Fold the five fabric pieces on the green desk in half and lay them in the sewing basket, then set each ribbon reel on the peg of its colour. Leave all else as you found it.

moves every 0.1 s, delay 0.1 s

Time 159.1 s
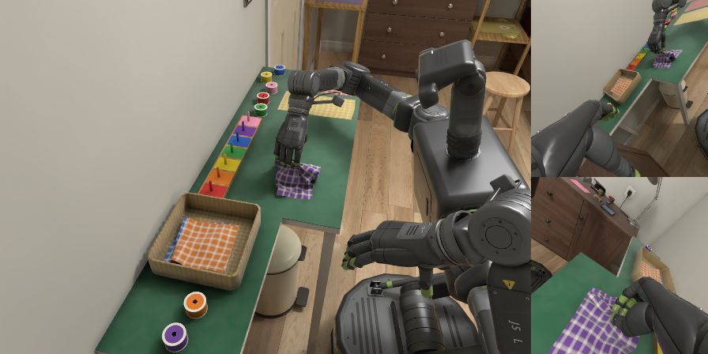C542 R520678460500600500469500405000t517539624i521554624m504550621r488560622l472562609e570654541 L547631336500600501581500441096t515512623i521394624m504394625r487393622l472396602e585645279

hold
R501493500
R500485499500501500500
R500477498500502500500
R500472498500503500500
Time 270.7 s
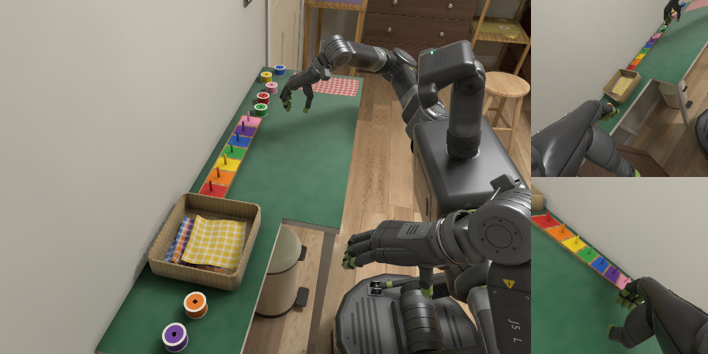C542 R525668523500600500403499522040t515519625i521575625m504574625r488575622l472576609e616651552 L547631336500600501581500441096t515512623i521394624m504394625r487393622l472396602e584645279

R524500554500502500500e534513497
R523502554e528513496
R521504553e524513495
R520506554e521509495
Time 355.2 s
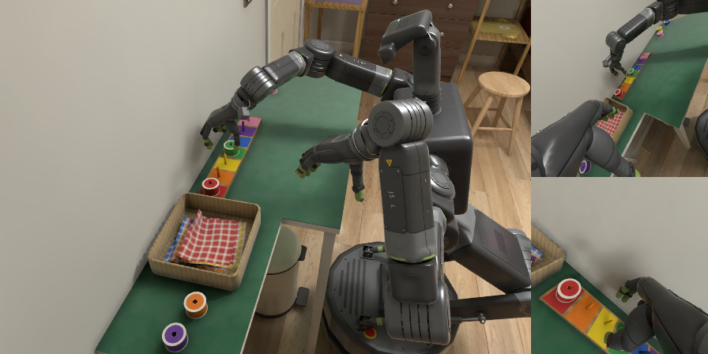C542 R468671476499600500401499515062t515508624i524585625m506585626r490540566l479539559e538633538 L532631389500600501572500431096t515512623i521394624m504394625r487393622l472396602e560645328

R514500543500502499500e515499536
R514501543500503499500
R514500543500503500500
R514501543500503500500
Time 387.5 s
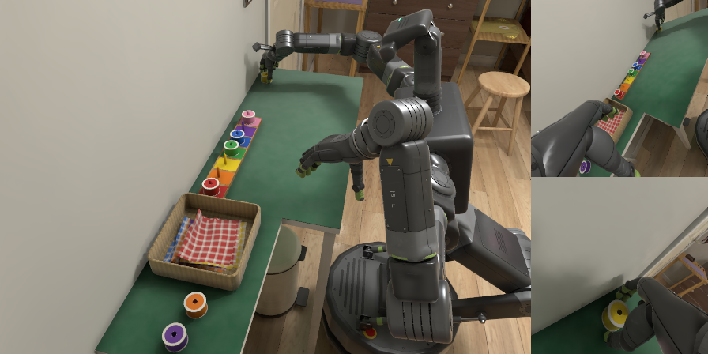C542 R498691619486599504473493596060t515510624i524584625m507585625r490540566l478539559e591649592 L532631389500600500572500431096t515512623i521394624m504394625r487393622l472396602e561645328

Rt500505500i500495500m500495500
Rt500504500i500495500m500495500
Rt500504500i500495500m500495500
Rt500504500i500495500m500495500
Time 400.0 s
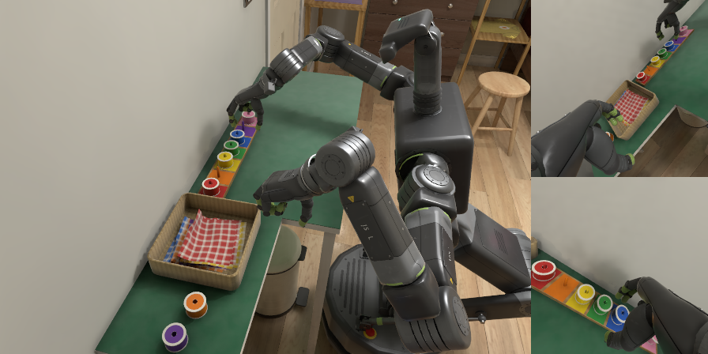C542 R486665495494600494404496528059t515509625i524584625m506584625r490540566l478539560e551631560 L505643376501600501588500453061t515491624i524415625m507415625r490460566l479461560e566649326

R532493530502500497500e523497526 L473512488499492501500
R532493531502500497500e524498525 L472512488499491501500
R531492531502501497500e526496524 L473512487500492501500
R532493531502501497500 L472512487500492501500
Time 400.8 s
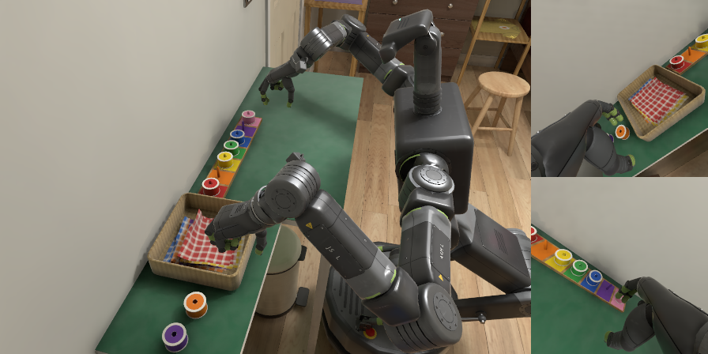C542 R509661518499600499404499529059t515509625i524584625m506584625r490540566l478539560e569630578 L484654366501600500596499473062t515492624i524415625m507415625r490459566l479461560e562650327

R527497536 L474516490500493501500
R526498537500501499500 L475517490500494501500
R525498538e541510518 L474519492499494500500
R524498538500502499500 L475519492500493501500
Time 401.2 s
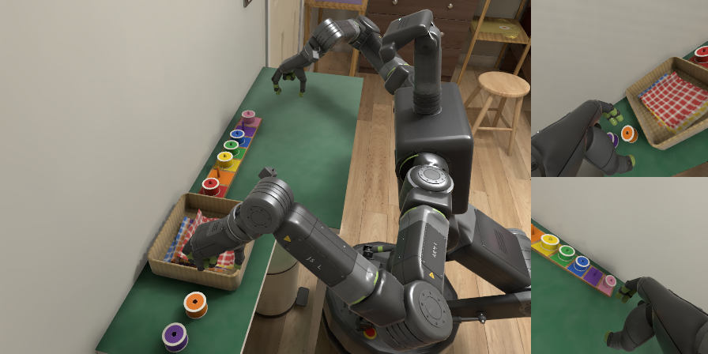C542 R520660534500600500405500531059t515509625i524584625m506584625r490540566l478539560e588635589 L472662361501600500599499484062t515492624i524415625m507415625r490459566l479461560e558651329

R524497537 L476520493500493501500
R525498537500502500500 L479523493500493501500
R524497537 L481525495499494500500
R525498538500501500500 L486528495499496500500
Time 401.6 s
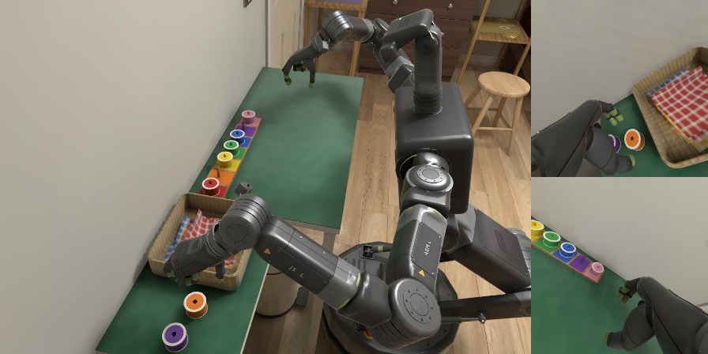C542 R529659549500600500406500533059t515509625i524584625m506584625r490540566l478539560e604641594 L463671358501600500600499493062t515492624i524415625m507415625r490459566l479461560e555652330

R525497538500501500500 L491530497
R525498537 L496530498500499501500
R524497537500502500500 L499529499
R523498535 L500525500
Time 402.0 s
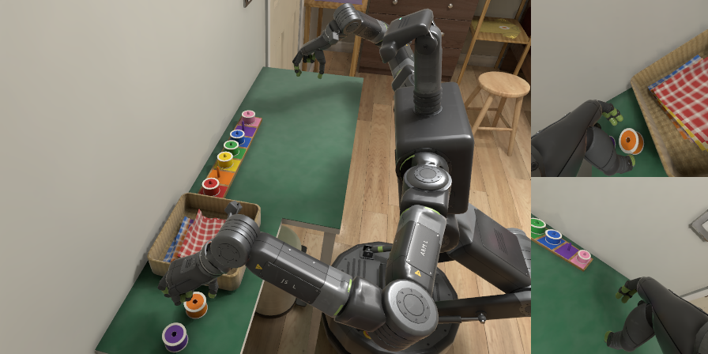C542 R538659564500600499406500534059t515509625i524584625m506584625r490540566l478539560e620647595 L460684357500600500600500494062t515492624i524415625m507415625r490459566l479461560e556654330

R521498533 L501519500
R518498528501501500500 L501514500
R515498523 L501508500
R511498515 L501504500
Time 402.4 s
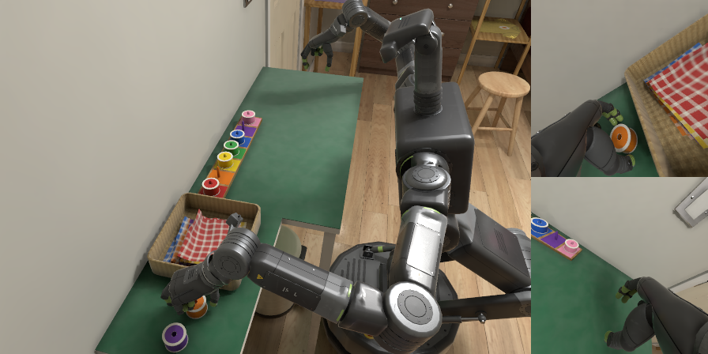C542 R545658575500600500407500536059t515509625i524584625m506584625r490540566l478539560e630651593 L460690357500600500600500495062t515492624i524415625m507415625r490459566l479461560e557655329

hold
hold
L500499500
hold
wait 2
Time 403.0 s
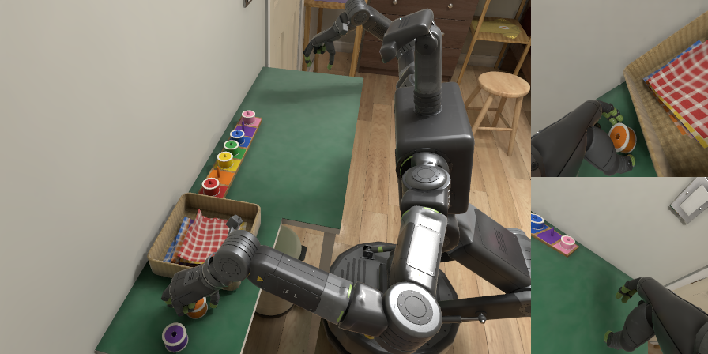C542 R547658577500600500407500536059t515509625i524584625m506584625r490540566l478539560e632651593 L460691357500600500600500495062t515492624i524415625m507415625r490459566l479461560e557655329

hold
R501500499
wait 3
L500498499
L500498497
hold
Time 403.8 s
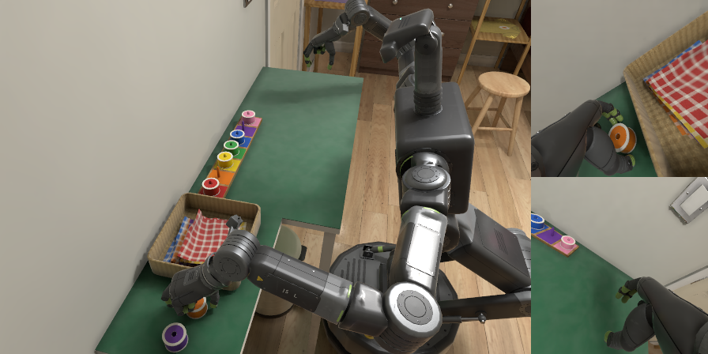C542 R547658577500600500407500536059t515509625i524584625m506584625r490540566l478539560e632651593 L460691357500600500600500495062t515492624i524415625m507415625r490459566l479461560e557655329

hold
hold
Lt500496500i500503500m500503500
Lt500494500i500505500m500505500
Lt500494500i500505500
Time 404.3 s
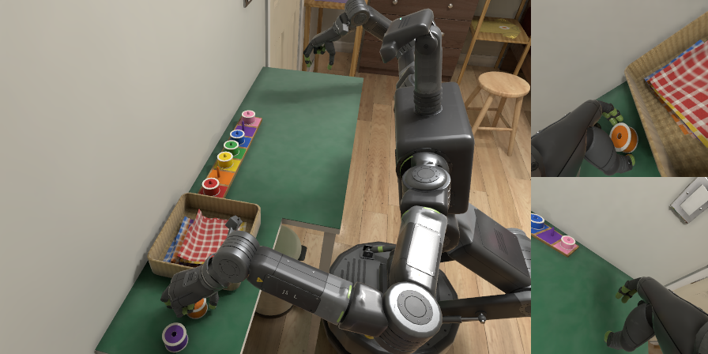C542 R547658577500600500407500536059t515509625i524584625m506584625r490540566l478539560e632651593 L459691356500600500600500495056t515489624i524417625m507418625r490459566l479461560e557655329

Lt500495500i500505500m500505500
Lt500496500i500505500m500505500
Lt500496500i500505500m500505500
Lt500496500i500505500m500505500
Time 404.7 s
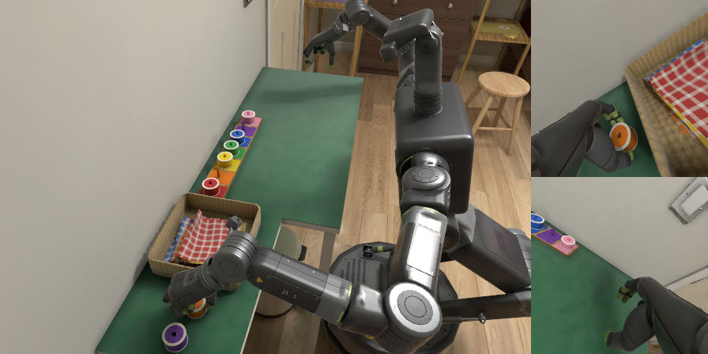C542 R547658577500600500407500536059t515509625i524584625m506584625r490540566l478539560e632651593 L460691356500600500600500495045t515483624i524424625m507424625r490459566l479461560e557655329

Lt500501500i500505500m500505500
Lt500498500i500501500m500501500
Lt500492499i500502499m499501499r500500498l500500499
Lt501487498i500503499m499502499r500500497l500500497
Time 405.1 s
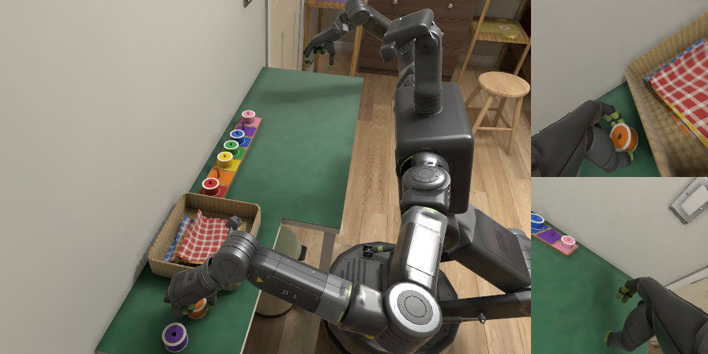C542 R547658577500600500407500536059t515509625i524584625m506584625r490540566l478539560e632651593 L460691356500600500600500495044t515484625i524426626m507426625r490459566l479461560e557655329

Lt501488498i499504499m500504499l501500497
Lt501488498i499506499m500506498r500500497
Li499507499r500500497l501499498
Lm500506499l500500498
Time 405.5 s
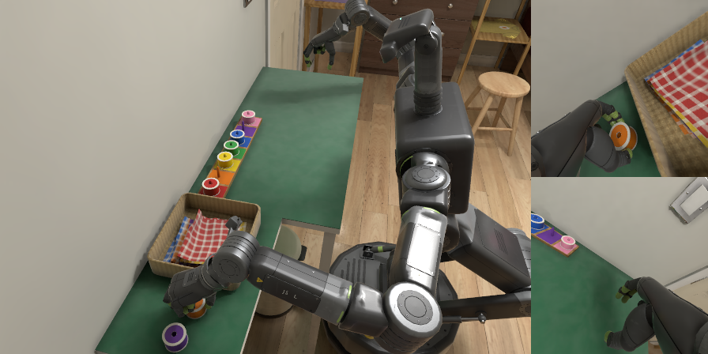C542 R547658577500600500407500536059t515509625i524584625m506584625r490540566l478539560e632651593 L459691356500600500600500495041t515481624i524425625m506425625r490460562l479460556e557655329

Lr500500497l500500498
Ll500500498
Lr500500497l500499498
L500494500
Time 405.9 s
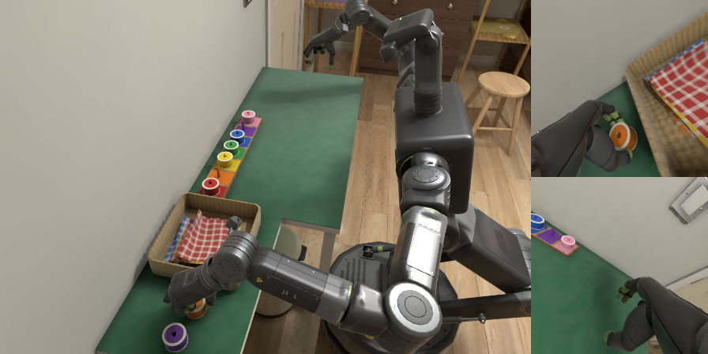C542 R547658577500600500407500536059t515509625i524584625m506584625r490540566l478539560e632651593 L459691356500600500600500495041t515481624i524426625m506425625r491460559l479460554e557655329

L500487500
L501477500r499499499l500499498
L501470500
L501463502e492493503
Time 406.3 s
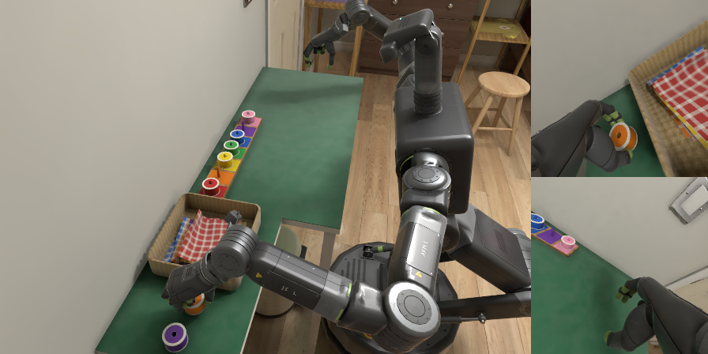C542 R547658577500600500407500536059t515509625i524584625m506584625r490540566l478539560e632651593 L459683356500600500600500495041t515481624i524426625m506425625r490459557l478459551e555654330

L501459505r500499499
L502462515500501500500
L503472528500502500500
L503484539500503500500t500489498r500498499
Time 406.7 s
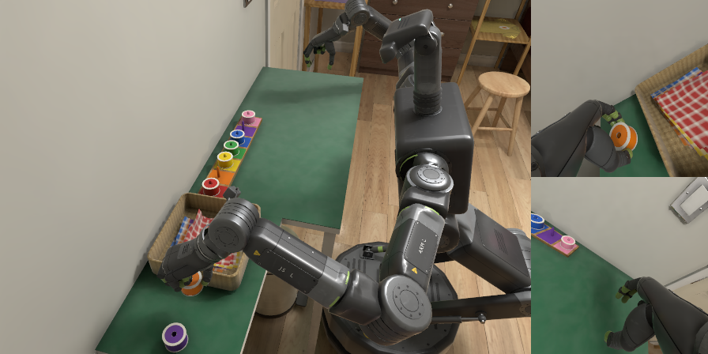C542 R547658577500600500407500536059t515509625i524584625m506584625r490540566l478539560e632652593 L460670362500600500600500493041t515481624i524426625m506425625r490458556l478459551e551652332

L503492544
L504496545500502500500
L504497545500503500500
L504497544500503500500
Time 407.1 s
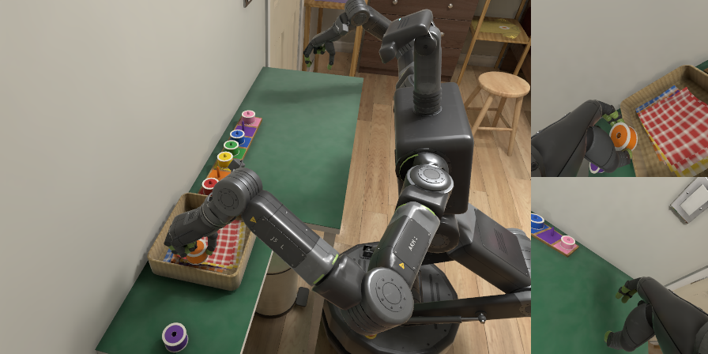C542 R547658577500600500407500536059t515509625i524584625m506584625r490540566l478539560e632652593 L460668377500600500600500491041t515482624i524426625m506425625r490457556l478459551e546651335

L503497545500503500500
L504496545500503500500e480494516
L504496545500503500500
L504496545501503500500
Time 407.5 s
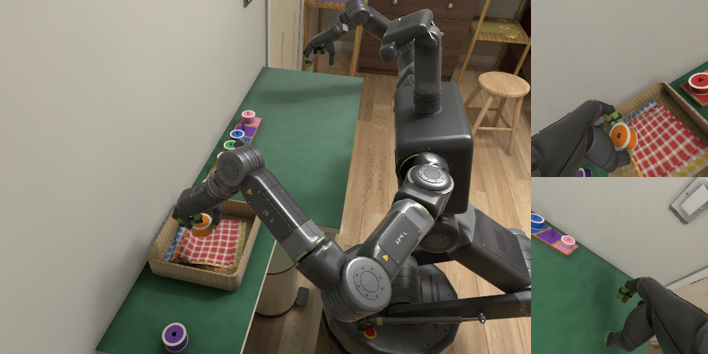C542 R546658577500600500407500536059t515509625i524584625m506584625r490540566l478539560e632651593 L461667395500600499599500487041t515482624i524426625m506425625r490457556l478459551e538651340

L503499545
L502499544500502500500
L502499544500502500500
L502499544500503500500
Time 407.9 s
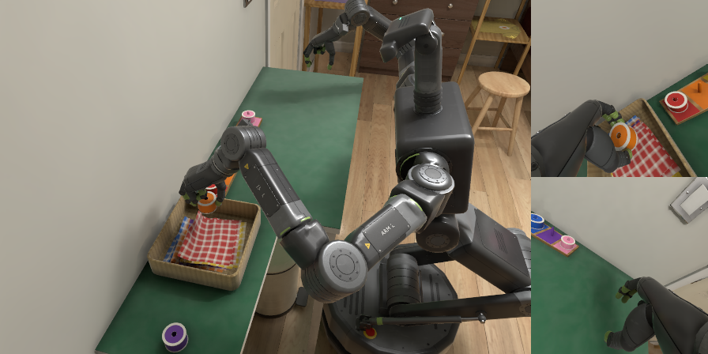C542 R547658577500600500407500536059t515509625i524584625m506584625r490540566l478539560e632651593 L462667416500600500599500483041t515482624i524426625m506425625r490457556l478459551e527650351

L502500545500503500500e480495526
L502500545
L502500544500502501500
L501500544500502501500
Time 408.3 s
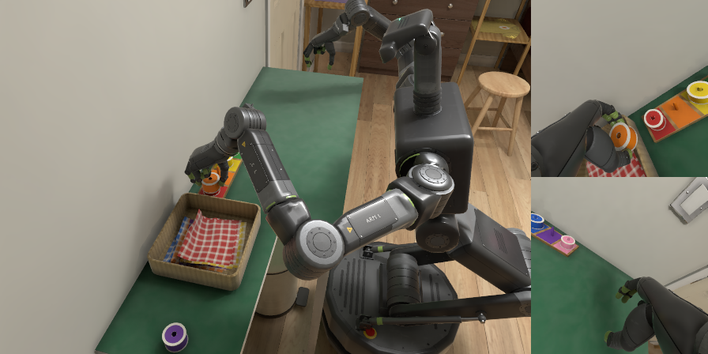C542 R547658577500600500407500536059t515509625i524584625m506584625r490540566l478539560e632651593 L462667432500600499598499480041t515482624i524426625m506425625r490457556l478459551e521648359

L501501544501503500500
L502500544
L502500543500502500500
L502503540500502501500e489496532
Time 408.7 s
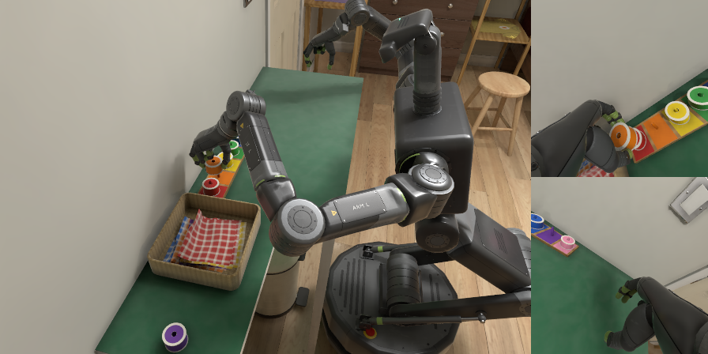C542 R547658577500600500407500536059t515509625i524584625m506584625r490540566l478539560e632651593 L463668450501600500597500477041t515482624i524426625m506425625r490457556l478459551e514647372

L501509535500502501500
L501514524
L501518512501501500500
L501514502
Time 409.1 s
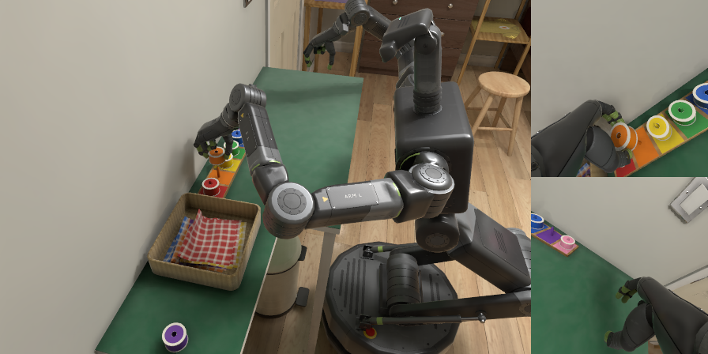C542 R547658577500600500407500536059t515509625i524584625m506584625r490540566l478539560e632651593 L463673463500600500597500475041t515482624i524426625m506425625r490457556l478459551e510648384

L501507498
hold
Lt502489498m500506498
hold
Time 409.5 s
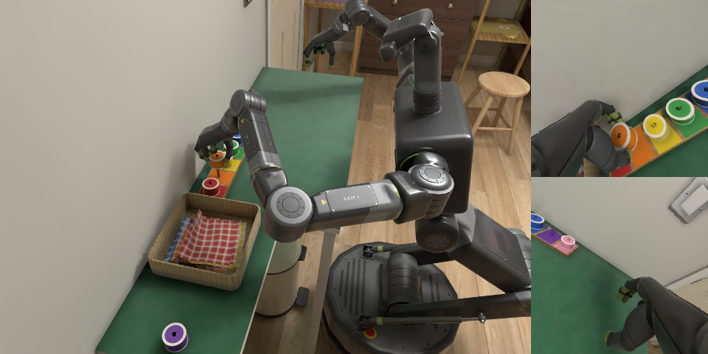C542 R547658577500600500407500536059t515509625i524584625m506584625r490540566l478539560e632651593 L463675463500600500597500475041t515482624i524426625m506425625r490457556l478459551e510650383

hold
hold
L500499498
L500499497
hold
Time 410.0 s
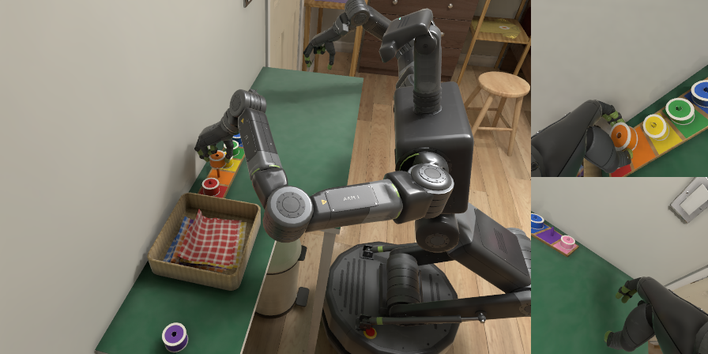C542 R547658577500600500407500536059t515509625i524584625m506584625r490540566l478539560e632651593 L463675462500600500597500475041t516482624i524426625m506426625r490457556l478459551e510650383

hold
hold
L501500498t500488499
L501502498
L501504498
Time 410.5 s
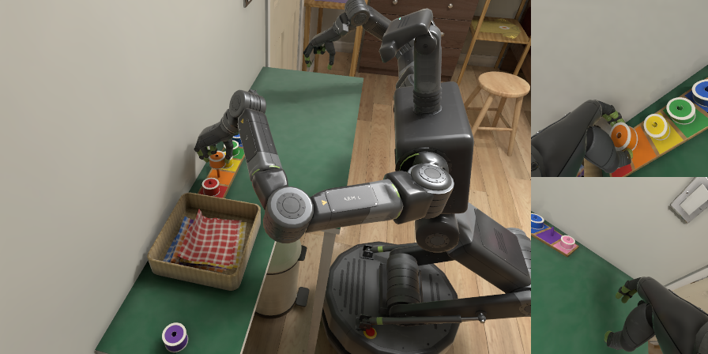C542 R547658577500600500407500536059t515509625i524584625m506584625r490540566l478539560e632651593 L463675462500600500597500475041t516482624i524426625m506426625r490457556l478459551e510650383

L501506499
L501507499
L501508499
L501509498
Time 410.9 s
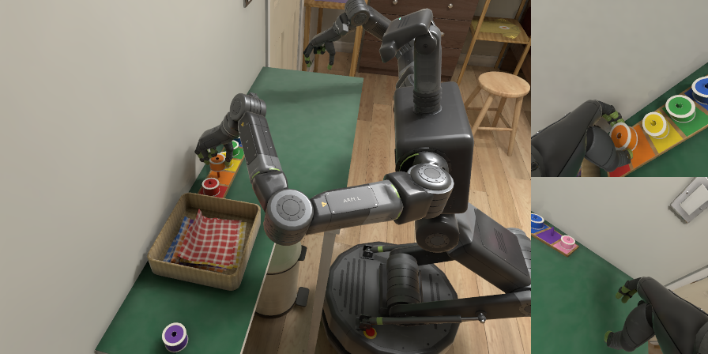C542 R547658577500600500407500536059t515509625i524584625m506584625r490540566l478539560e632651593 L463678462500600500597500475041t515482625i524426625m506426625r490457556l478459551e510652382

L500510499
L500510499
L501511499
L501511499
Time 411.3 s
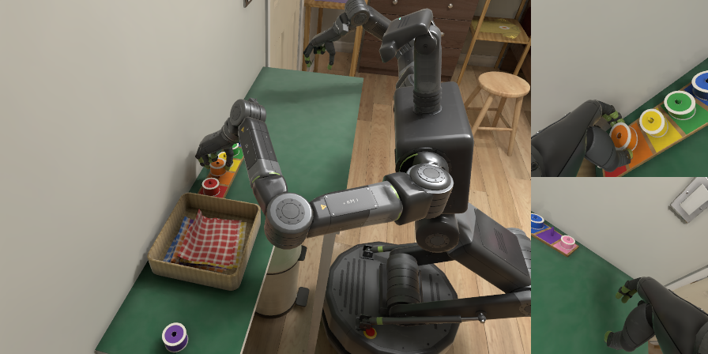C542 R547658577500600500407500536059t515509625i524584625m506584625r490540566l478539560e632651593 L463682462500600500597500475041t515482625i524426625m506426625r490457556l478459551e510654382

L501511499
L501507499
L501504499
L500501499
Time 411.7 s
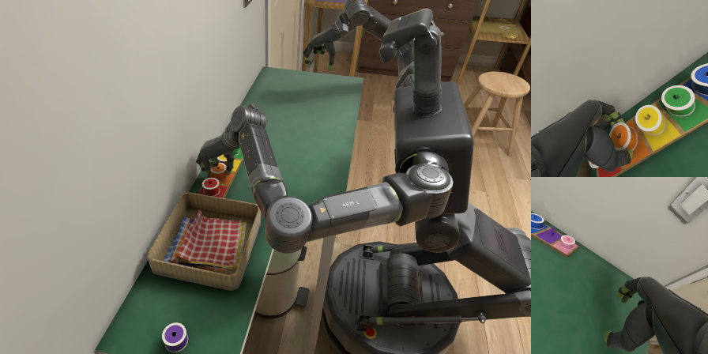C542 R547658577500600500407500536059t515509625i524584625m506584625r490540566l478539560e632651593 L463686462500600500597500475041t515482625i524426625m506426625r490457556l478459551e510656381

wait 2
L501499499
hold
Lt500494499i500503500m500503500
Lt500499500i500501500m500501500
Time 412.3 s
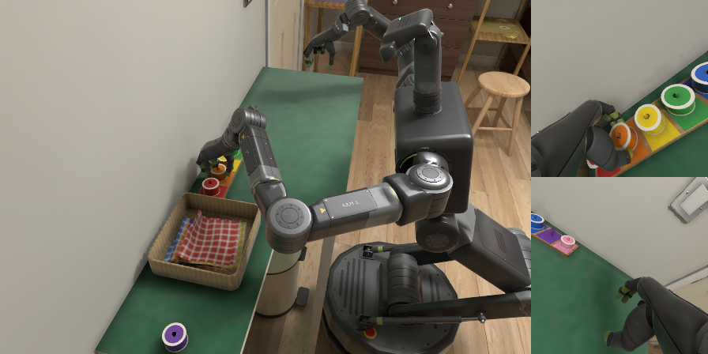C542 R547658577500600500407500536059t515509625i524584625m506584625r490540566l478539560e632651593 L463687462500600500597500475042t515482625i524426625m506426625r490457556l478459551e510656381

Lt500501500i500499500m500499500
Lt500502500i500498500m500498500
Lt500502500i500497500m500498500
Lt500503500i500497500m500497500
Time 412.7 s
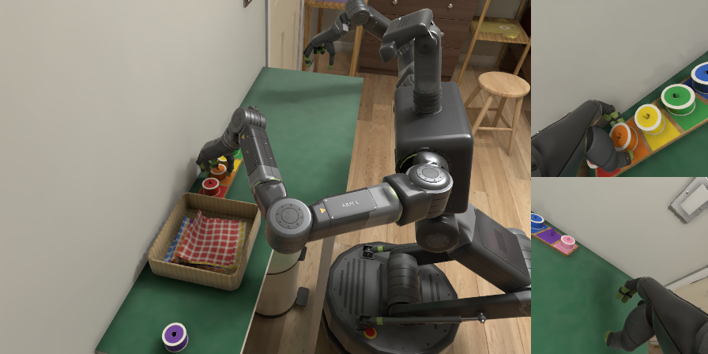C542 R547658577500600500407500536059t515509625i524584625m506584625r490540566l478539560e632651593 L463687462500600500597500475046t515485625i524424625m506424625r490457556l478459551e510656381

Lt500506500i500493500m500493500r500502504l500500502
Ll500501503
Lr500502507l501502506
Lr500500504l500501504
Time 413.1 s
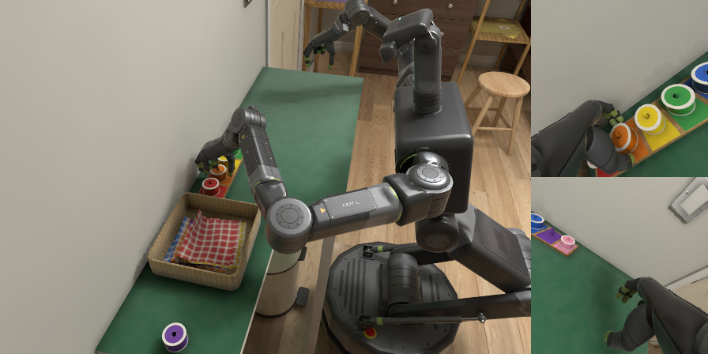C542 R547658577500600500407500536059t515509625i524584625m506584625r490540566l478539560e632651593 L463687462500600500597500475058t515490625i524417625m506417625r490459559l478459553e510656381

Lm500499500r500500503l500500503
Lr500500502l500500502
hold
Lr500500502l500500502
hold
L501498499t500501500i500498500m500498500r500501501l501500501
L501491499r500501501e499492501
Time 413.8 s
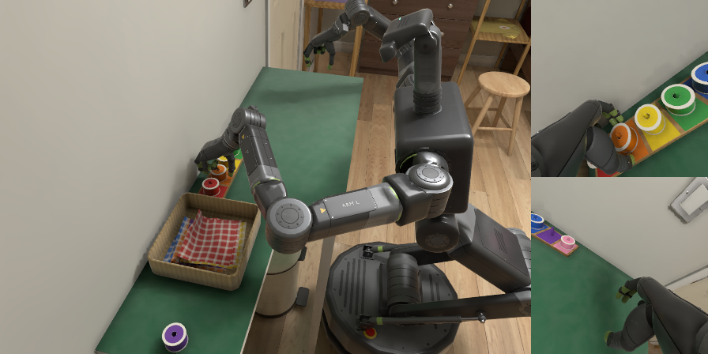C542 R547658577500600500407500536059t515509625i524584625m506584625r490540566l478539560e632651593 L463687462500600500597500475059t515491625i524417625m507416625r490459565l478460559e510656381

L501483499m500499500
L501473498l500501500
L502468497
L501465488
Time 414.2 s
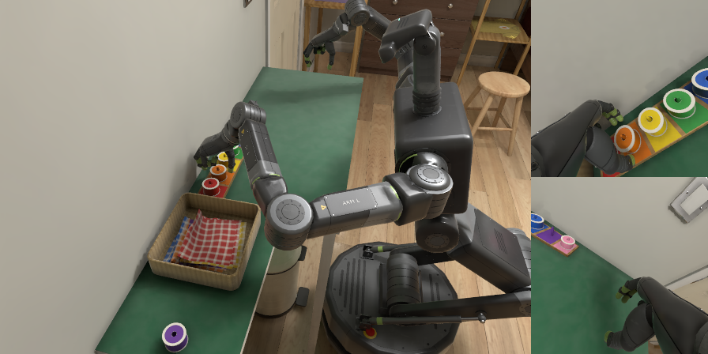C542 R547658577500600500407500536059t515509625i524584625m506584625r490540566l478539560e632652593 L463682462500600500597500475062t515491625i524415625m507415625r490460566l479461559e510653381

L500470477500499500500
L498479466500498500500
L497490459500497500500
L496497456500497500500e512500470
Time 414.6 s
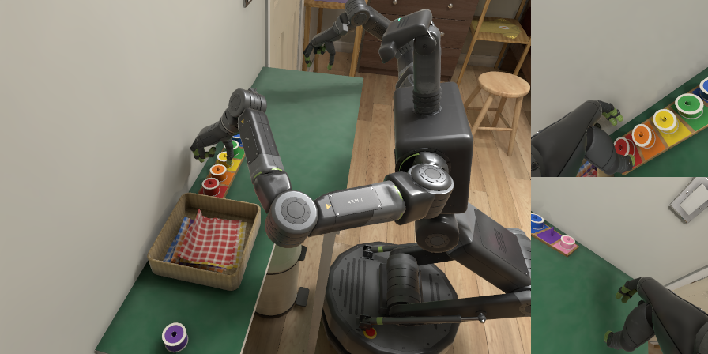C542 R547658577500600500407500536059t515509625i524584625m506584625r490540566l478539560e632652593 L462670452500600500597500476062t515491625i524415625m507415625r490460566l479461559e513648374

L496499455500497499500e514500469
L496499456500497500500
L497498456500497500500
L497499456
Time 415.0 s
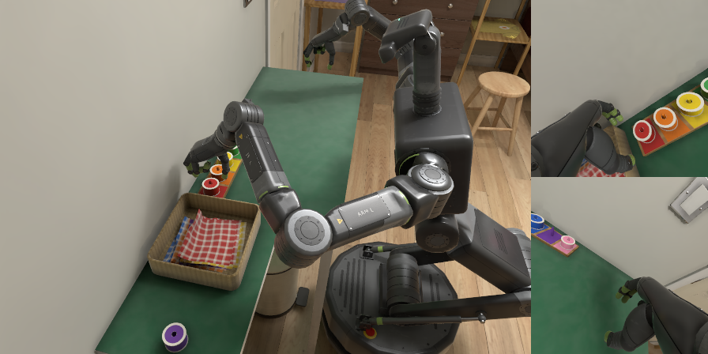C542 R547658577500600500407500536059t515509625i524584625m506584625r490540566l478539560e632652593 L461669437500600500598500480062t515491625i524415625m507415625r490460566l479461559e517649365

L496498457500498500500
L496499456500497500500
L496499456500497500500
L497499456500497500500e519500478
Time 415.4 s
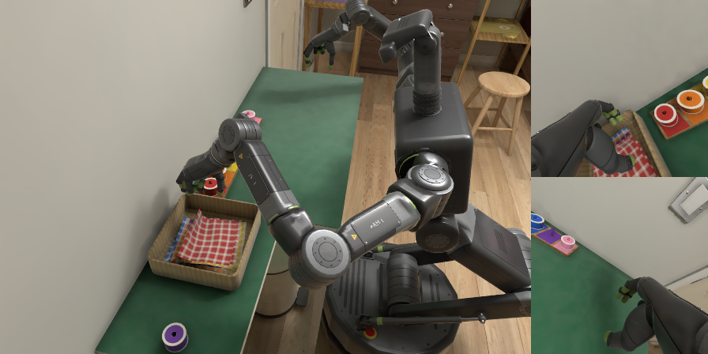C542 R547658577500600500407500536059t515509625i524584625m506584625r490540566l478539560e632652593 L459669420500600500599500483062t515491625i524415625m507415625r490460566l479461559e524650354

L497499456500497500500e519499479
L497498456500497500500e518499481
L496499456e517502483
L496498457500498500500e518501484
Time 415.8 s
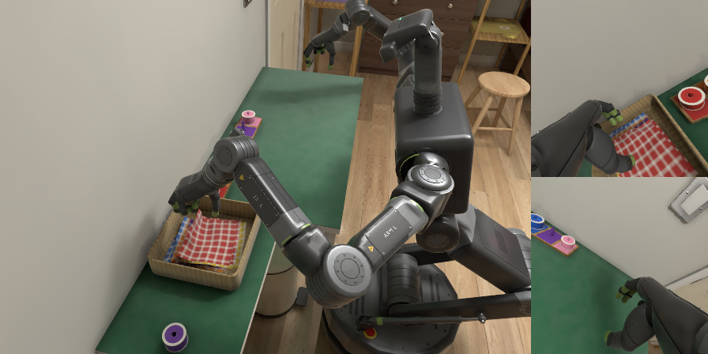C542 R547658577500600500407500536059t515509625i524584625m506584625r490540566l478539560e632652593 L458669401500600500599500488062t515491625i524415625m507415625r490460566l479461559e534651344

L497499457500497500500
L497500456500496500500
L496501457500497500500
L496502456500497500500
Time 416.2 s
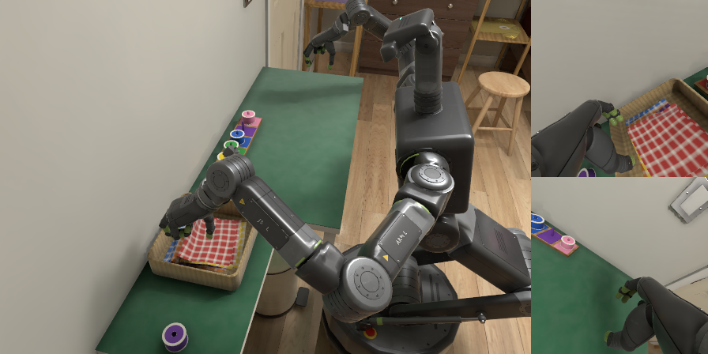C542 R547658577500600500407500536059t515509625i524584625m506584625r490540566l478539560e632651593 L456669383500600500600500492062t515491625i524415625m507415625r490460566l479461559e540651339

L496504457499496500500
L496504457499496500500
L496504457500496501500
L497504457500496501500
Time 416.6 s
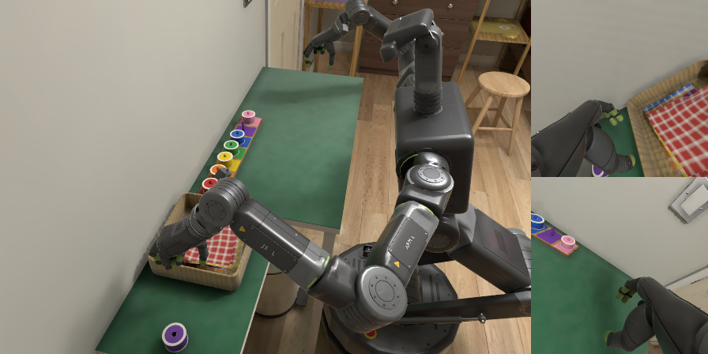C542 R547658577500600500407500536059t515509625i524584625m506584625r490540566l478539560e632651593 L454671366501600500600499496062t515491625i524415625m507415625r490460566l479461559e545652335

L497505457500496500500
L496505457500496500500
L496506458500496500500
L497512462500496501500
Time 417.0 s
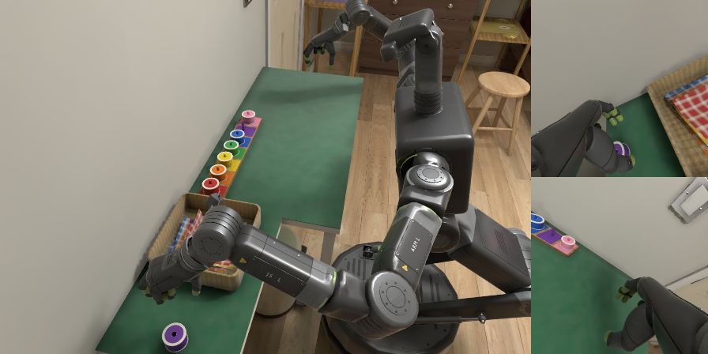C542 R547658577500600500407500536059t515509625i524584625m506584625r490540566l478539560e632651593 L453673351500600500600500501062t515491625i524415625m507415625r490460566l479461559e548653334

L498520468
L499527480499498500500
L500530491
L500527498
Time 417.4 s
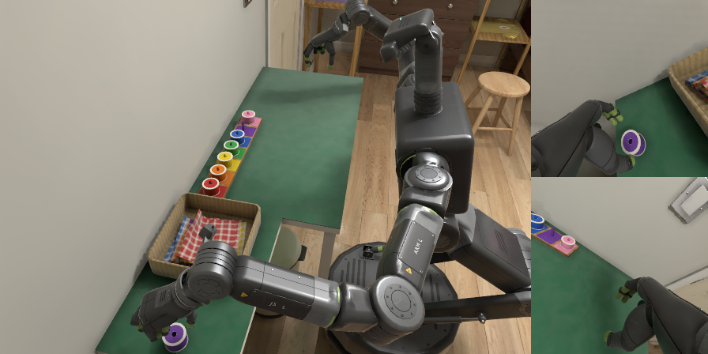C542 R547658577500600500407500536059t515509625i524584625m506584625r490540566l478539560e632651593 L451681338500600500600500505062t515491625i524415625m507415625r490460566l479461559e550654332

L501521500
L501513500
L501507500
hold
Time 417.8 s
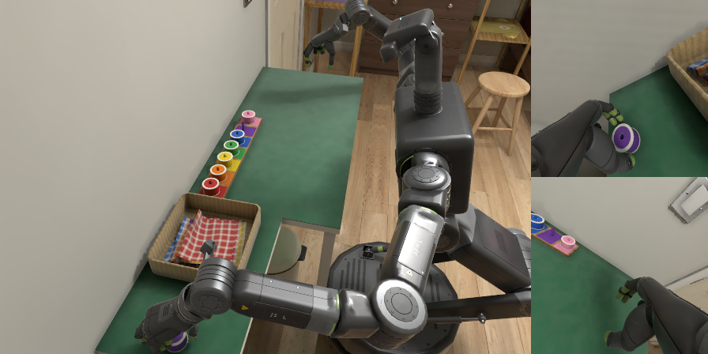C542 R547658577500600500407500536059t515509625i524584625m506584625r490540566l478539560e632651593 L451690338501600499600499505062t515491625i524415625m507415625r490460566l479461559e552656331

hold
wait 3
L501498501
L501498502
hold
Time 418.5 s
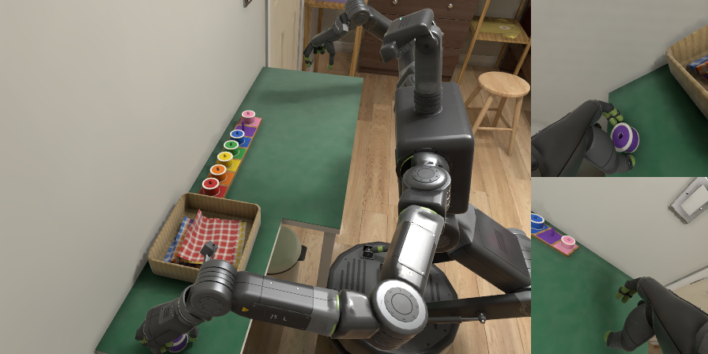C542 R547658577500600500407500536059t515509625i524584625m506584625r490540566l478539560e632651593 L451691338500600499600500505062t515491625i524415625m507415625r490460566l479461559e552656331

hold
hold
Lt500496500i500505500m500505500
hold
Lt500496500i500505500m500505500
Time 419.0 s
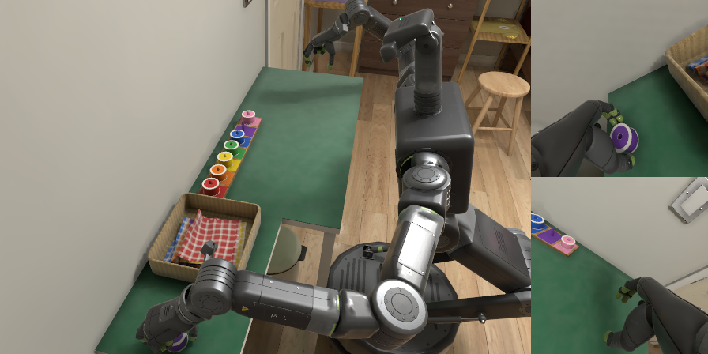C542 R547658577500600500407500536059t515509625i524584625m506584625r490540566l478539560e632651593 L451691338500600499600500505055t515489625i524419625m507418625r490460566l479461559e552656331

Lt500496500i500505500m500505500
Li500505500m500505500
Lt500496500i500505500m500505500
Lt500496500i500505500m500505500
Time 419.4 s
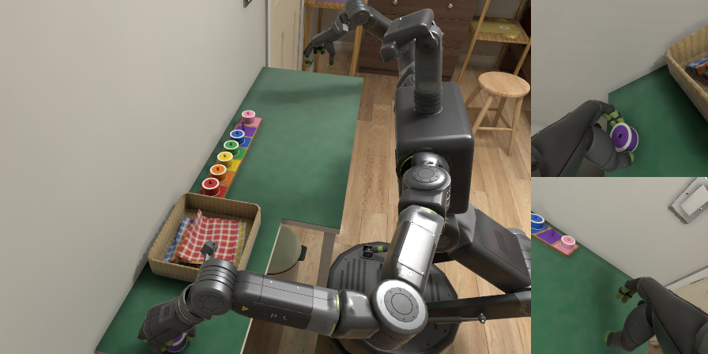C542 R547658577500600500407500536059t515509625i524584625m506584625r490540566l478539560e632651593 L451691338500600499600500505045t515485625i524425625m506424625r490460566l479461559e552656331

Lt500496500i500505500m500505500
Lt500501500i499500500m500502500
Lt500495499i499502499
Lt500490498i499504499m500502499r500500497l500499498
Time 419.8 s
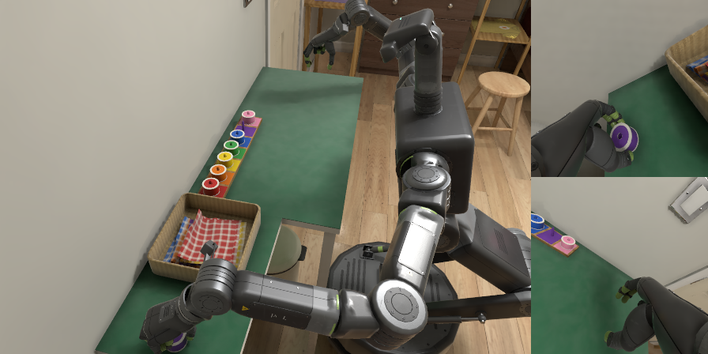C542 R547658577500600500407500536059t515509625i524584625m506584625r490540566l478539560e632651593 L451691338500600499600500505043t515485625i523426625m506427625r490460566l479461559e552656331

Lt500486498i500506499m500504498l501500497
Lt501488498m500505498r500500497l501499497
Li500507499m500506498r500500497l501499497
Lr500500497
